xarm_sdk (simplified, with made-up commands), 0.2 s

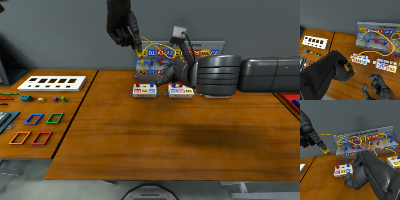R 526 -30 170, 27 65 -71, 92 -38 1, 15, tips 17 25 107, 17 68 107, 7 44 74, -10 40 66, -21 39 59. L 572 41 257, -25 -44 -86, -65 -58 49, 0, tips 15 -38 124, 16 -56 126, 7 -45 63, -10 -43 56, -22 -41 51. Base. Head 0 36. Camera 198 0 428, 65 0 -76, 0 -100 0
right.set_servo_cartesian([525.7, -30.4, 170.3, 179.5, -45.1, 68.0])
right.set_gripper_position(136)
right.move_thumb(16.7, 25.2, 106.7)
right.move_index(17.2, 67.6, 107.3)
right.move_middle(6.7, 43.6, 73.7)
right.move_ring(-10.0, 40.0, 66.0)
right.move_little(-21.2, 39.5, 59.3)
left.set_servo_cartesian([571.7, 41.2, 256.8, 150.4, -8.0, -43.6])
left.set_gripper_position(0)
left.move_thumb(14.9, -37.6, 124.3)
left.move_index(16.0, -56.3, 125.6)
left.move_middle(6.5, -45.0, 62.6)
left.move_ring(-9.9, -42.6, 56.1)
left.move_little(-21.6, -41.2, 51.1)
base.move(0.0, 0.0, 0.0)
head.move(0.0, 35.9)

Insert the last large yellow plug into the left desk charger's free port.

right.set_servo_cartesian([526.4, -51.0, 173.2, 179.6, -45.1, 69.4])
right.set_gripper_position(138)
right.move_thumb(16.6, 25.1, 106.7)
right.move_index(17.1, 67.6, 107.2)
right.move_middle(6.7, 43.6, 73.8)
right.move_ring(-10.1, 40.1, 65.9)
right.move_little(-21.8, 39.5, 58.8)
left.set_servo_cartesian([582.6, 36.8, 277.9, 157.7, -9.6, -53.3])
left.move_thumb(16.1, -50.9, 119.9)
left.move_index(18.0, -43.2, 120.7)
left.move_middle(6.5, -45.2, 63.2)
left.move_ring(-10.4, -42.1, 56.6)
left.move_little(-21.2, -41.2, 51.1)
base.move(-0.1, 0.0, 0.0)
head.move(-0.2, 35.9)
